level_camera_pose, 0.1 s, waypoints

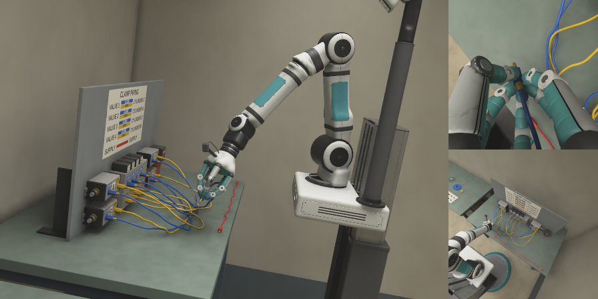R 1 417 1406, -35 84 -41, 10 47 88, 7, tips 0 -22 143, 8 -4 146, 4 4 143, -4 3 142, -10 -4 145. Base. Camera 565, 3 19 98, 99 -15 0
R500604601465584459510547588007t500500500i500500500m500500500r500500500l500500500 B500500500

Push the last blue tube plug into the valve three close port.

R492601614445581482529539587025t500524485i461514458m478471464r522473466l538514460 B501500500
